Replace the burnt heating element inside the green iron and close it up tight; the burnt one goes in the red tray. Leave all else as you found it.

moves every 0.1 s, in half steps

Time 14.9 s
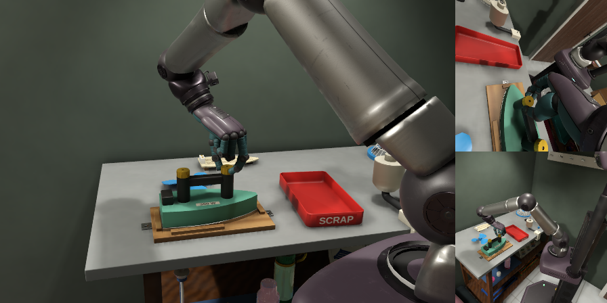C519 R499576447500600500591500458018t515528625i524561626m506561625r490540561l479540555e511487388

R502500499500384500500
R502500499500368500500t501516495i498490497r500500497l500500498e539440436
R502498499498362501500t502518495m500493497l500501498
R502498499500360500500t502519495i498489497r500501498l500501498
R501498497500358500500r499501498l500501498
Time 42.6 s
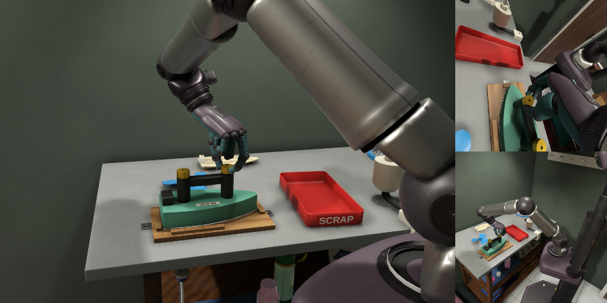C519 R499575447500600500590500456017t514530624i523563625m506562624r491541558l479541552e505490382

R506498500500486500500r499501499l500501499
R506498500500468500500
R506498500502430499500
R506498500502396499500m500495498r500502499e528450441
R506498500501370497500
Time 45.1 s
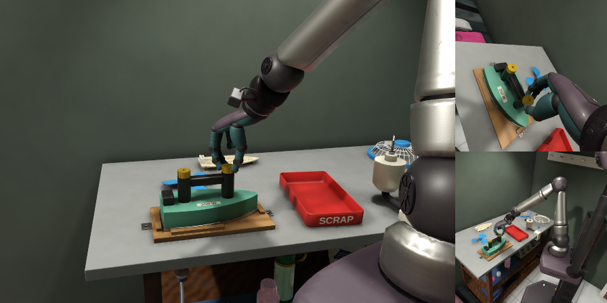C519 R500575447501600500422501562017t514531624i524564625m506563625r490543556l478542551e567466382

R502498499500410500500
R502496499500386500500e607578609
R502496499499370503500
R502496499499360503500
R502496499499356503500
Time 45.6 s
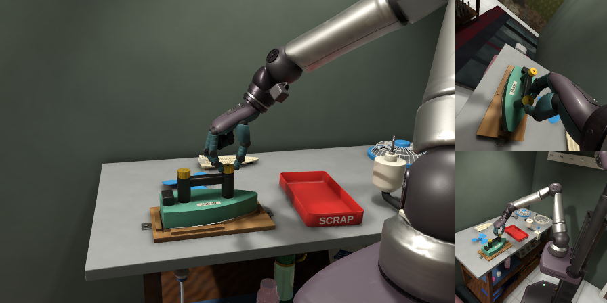C519 R500575447501600500401501484017t514531624i524563625m507563625r490543556l478542551e585481403

R501496497501354502500
R501496497500354500500t503516495
R501496497500354500500
R503496497499354498500
R503496497499370498500t501509498i499495499m500496499
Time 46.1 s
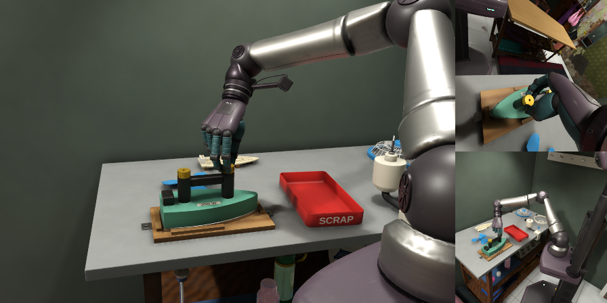C519 R500575448499600501454501411017t514531624i524564625m507563625r490543556l478542551e578500423

R503496497499402498500t500501500i500499500m500499500
R503496497499440498500t500498500i500502500m500502500
R503498497499470498500t500497500i500504500m500504500
Rt500497500i500504500m500504500
Ri500502500
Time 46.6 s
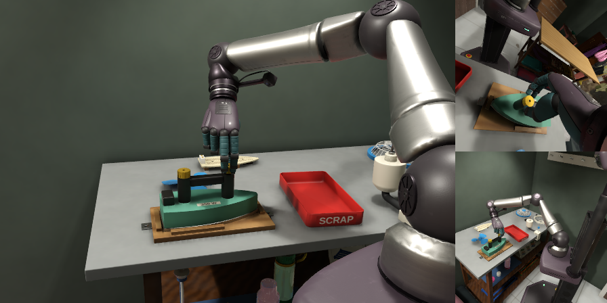C519 R500575447500600500497500400026t514527624i524568625m507567625r490543556l478542551e568505427

Rt500498500r500498502l500499502
Rt501498500i500501500m500501500r500499504l501498503
Rm500501500r500498507l501498505
Rl500499504
Ri499501500r500500504
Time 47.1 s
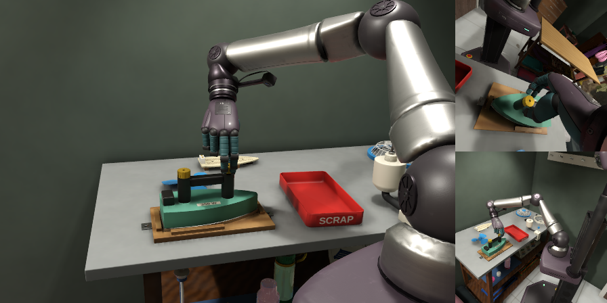C519 R500575447500600500498500400029t515525624i524569625m507569625r490541563l478540556e568505427

R499498496r500500502l500500502
Rr500500502
Rl501500502
Rr500500502
Rr500499501
Rl500500501
R502500499500502500500
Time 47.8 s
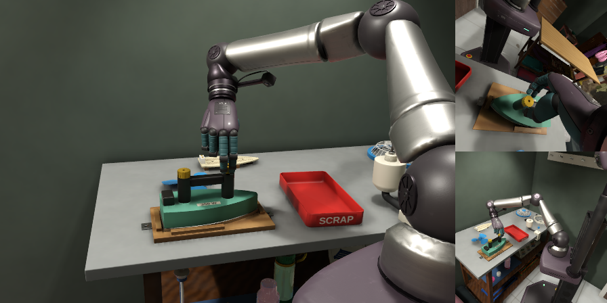C519 R500575447500600500498500400029t515525624i523569625m507569625r490540566l479539559e568505427

R502500499498512501500
R500500500498530501500
R499500498500564500500
R499500498500598500500
R501498497500622500500
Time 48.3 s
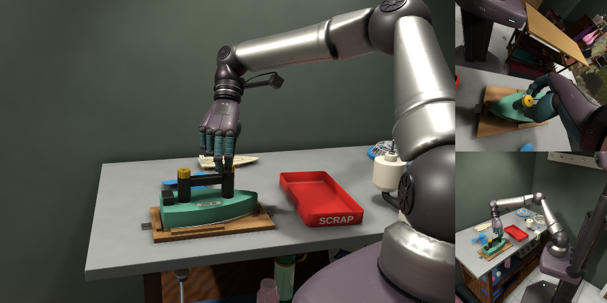C519 R499575447501600500469500405029t515525624i523569625m507569625r490540566l479539560e573502425

R504498499501632502500
R502498499501636502500
R502498499501636502500
R502498499501638502500
R502498499500638500500
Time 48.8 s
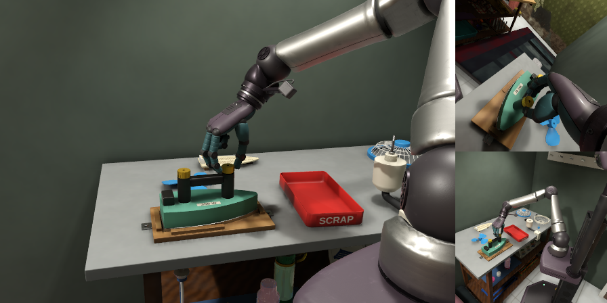C519 R499575447501600500405501469029t515525624i523569625m507569625r490540566l479539560e586486409

R502500499500638500500
R504502499500636500500
R504500499503616501500
R504496499503592501500
R502494499503572501500
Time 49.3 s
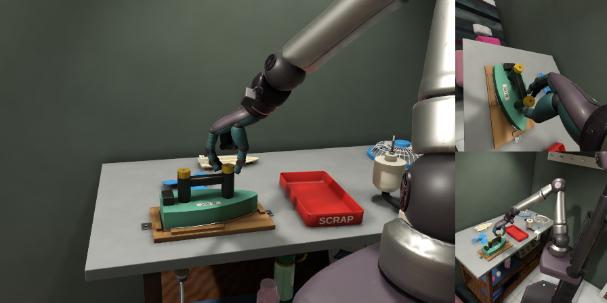C519 R499576447501600499415501553029t515525624i523569625m507569625r490540566l479539560e572468387

R502496499503564501500e418470433
R502496499502558499500
R501496497502554499500
R500496500502550499500e424490444
R499496498501550502500
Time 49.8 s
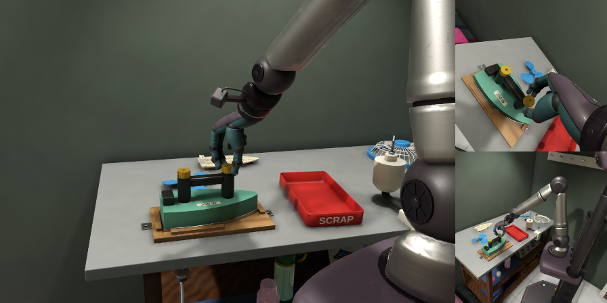C519 R499576447501600499443501582029t515525624i523569625m507569625r490540566l479539560e555464374

R502496499501550502500e438498455
R502496499501550502500
R502496499500556500500e443504463
R502498499502566499500
R503496501502578499500
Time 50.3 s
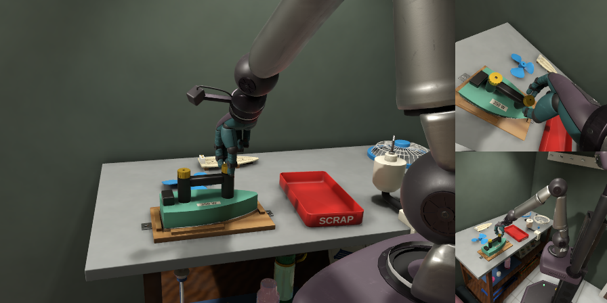C519 R499576447500600499477501597029t515525624i523569625m507569625r490540566l479539560e543464366

R501496502502590499500
R501496502502608499500
R500498500502622499500e410536501
R501498497501632497500
R501500497499636498500
